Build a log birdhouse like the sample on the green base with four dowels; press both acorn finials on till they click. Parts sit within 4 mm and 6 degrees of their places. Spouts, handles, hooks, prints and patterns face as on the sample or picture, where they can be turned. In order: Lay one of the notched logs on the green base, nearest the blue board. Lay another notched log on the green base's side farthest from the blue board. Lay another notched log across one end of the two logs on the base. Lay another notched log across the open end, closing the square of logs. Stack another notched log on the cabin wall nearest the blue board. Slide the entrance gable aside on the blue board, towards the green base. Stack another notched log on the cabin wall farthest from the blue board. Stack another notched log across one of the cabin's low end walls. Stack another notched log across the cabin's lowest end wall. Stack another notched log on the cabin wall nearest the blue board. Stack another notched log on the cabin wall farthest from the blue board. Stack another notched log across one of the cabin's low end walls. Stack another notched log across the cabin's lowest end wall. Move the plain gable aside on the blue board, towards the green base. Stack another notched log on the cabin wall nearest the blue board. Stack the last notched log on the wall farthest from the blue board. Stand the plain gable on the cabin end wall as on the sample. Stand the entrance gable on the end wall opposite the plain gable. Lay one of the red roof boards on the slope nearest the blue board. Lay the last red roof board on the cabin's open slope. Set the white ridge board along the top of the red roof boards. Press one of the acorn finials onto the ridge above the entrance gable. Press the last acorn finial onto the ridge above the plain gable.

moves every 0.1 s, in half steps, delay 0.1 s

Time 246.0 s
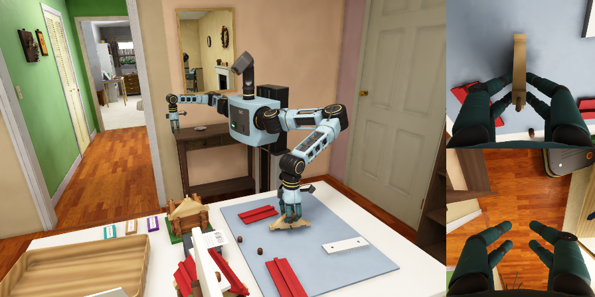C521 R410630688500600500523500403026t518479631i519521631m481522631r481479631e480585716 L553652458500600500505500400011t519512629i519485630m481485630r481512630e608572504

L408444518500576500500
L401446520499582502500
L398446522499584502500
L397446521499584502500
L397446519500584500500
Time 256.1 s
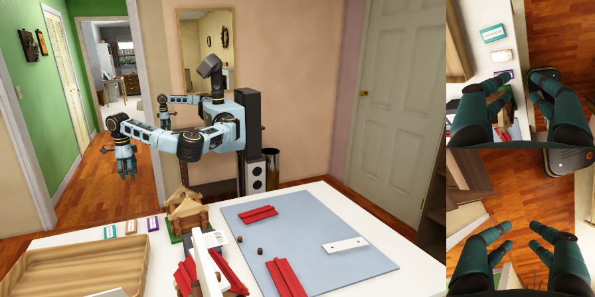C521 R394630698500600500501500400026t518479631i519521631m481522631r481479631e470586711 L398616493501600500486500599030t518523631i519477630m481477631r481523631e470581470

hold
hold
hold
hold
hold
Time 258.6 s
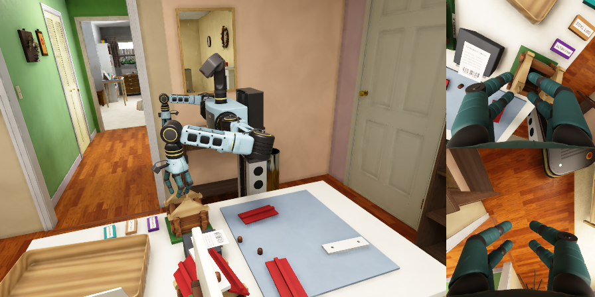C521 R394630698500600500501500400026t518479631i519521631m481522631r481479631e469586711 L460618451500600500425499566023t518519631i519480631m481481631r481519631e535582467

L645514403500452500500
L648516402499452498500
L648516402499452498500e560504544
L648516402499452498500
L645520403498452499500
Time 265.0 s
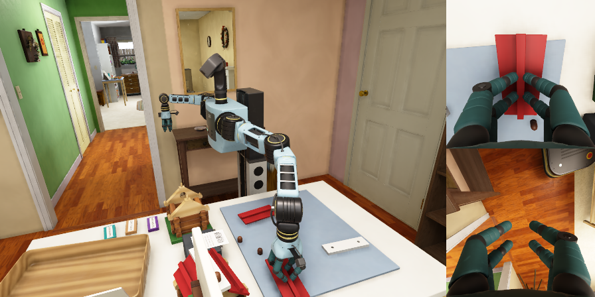C521 R394630698500600500501500400026t518479631i519521631m481522631r481479631e469586711 L536653398500600500402500480006t518511630i519489631m481489631r481511631e545588473

L442372536e533470524
L424368547
L414368555502500501500
L411370558
L411374558
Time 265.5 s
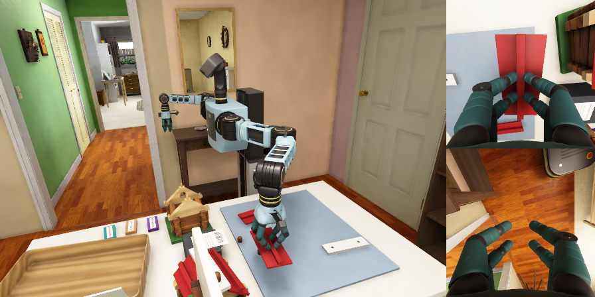C521 R394630698500600500501500400026t518479631i519521631m481522631r481479631e469585711 L523630406500600499402500480006t518511630i519489631m481489631r481511631e551582477

L417386554e496460501
L424402547e493450502
L439426539e490450499
L454450531e492464500
L469470521e494476500
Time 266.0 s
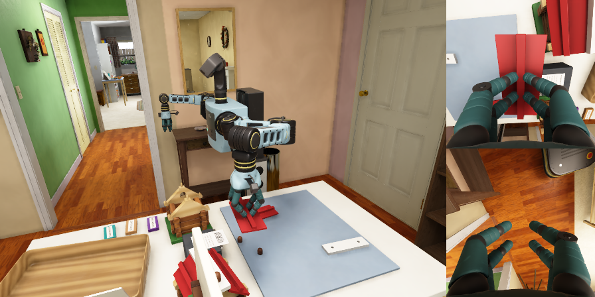C521 R394630698500600500501500400026t518479631i519521631m481522631r481479631e469585711 L509611415500600500402500480006t518511630i519489631m481489631r481511631e550573478

hold
hold
hold
hold
hold
B503496503
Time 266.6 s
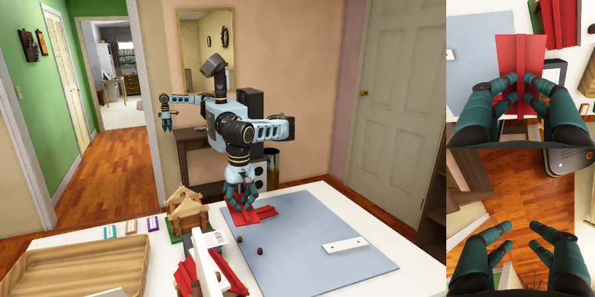C521 R394630698500600500501500400026t518479631i519521631m481522631r481479631e469586711 L507610417500600500402500480006t518511630i519489631m481489631r481511631e549572478

B508489510
B513481517
B518473523
B524466529
B529461535
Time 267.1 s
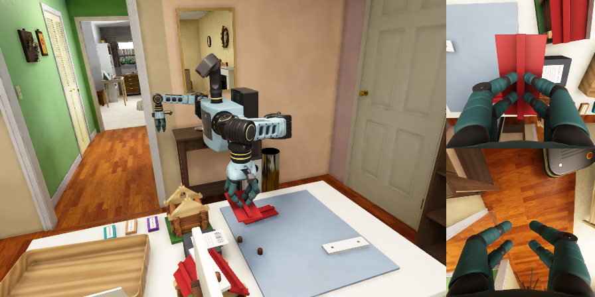C521 R377630699500600500508500400026t518479631i519521631m481522631r481479631e450586717 L508610426500600500404500474006t518511630i519489631m481489631r481511631e546572489

B533456539
B536451543
B538448546
B540446548
Lt500470481 B541445549
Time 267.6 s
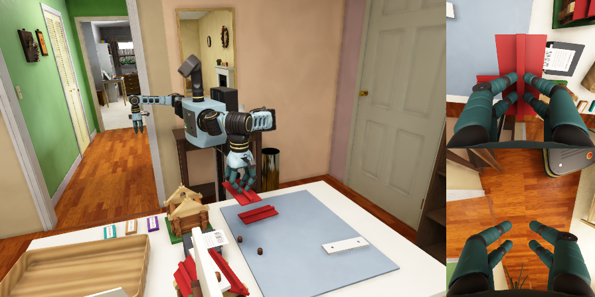C521 R334630695500600500524500403026t518479631i519521631m481522631r481479631e403586725 L508610447500600500409500458006t518511630i519489631m481489631r481511631e535572516

B541445550
B541446549
B539447547
B536450543
B533455540
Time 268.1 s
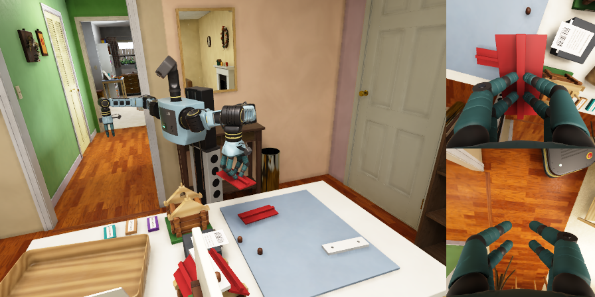C521 R288630683500600500541500409026t518479631i519521631m481522631r481479631e351586725 L503610470500600500418500443006t518511630i519489631m481489631r481511631e518572543

B530460536
B525466531
B519472524
B514479517
B509487511
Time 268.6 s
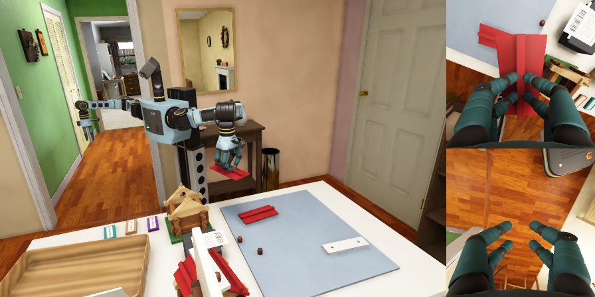C521 R262631672500600500551500414026t518479631i519521631m481522631r481479631e321586720 L499609483500600500425500434006t518511630i519489631m481489631r481511631e506572557

hold
hold
hold
hold
hold
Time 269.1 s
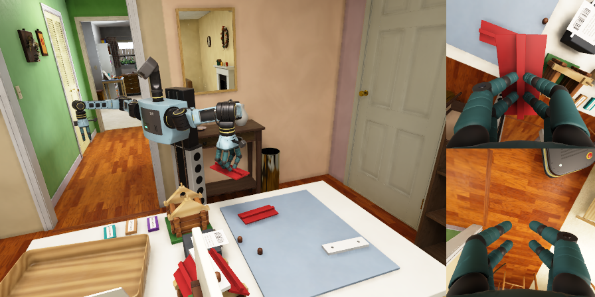C521 R261630671500600500551500414026t518479631i519521631m481522631r481479631e318586720 L500610484500600500425500434006t518511630i519489631m481489631r481511631e505572558

hold
L492502500497502503500
L484510498491506510500
L465520492482514520500
L447530489474522532500
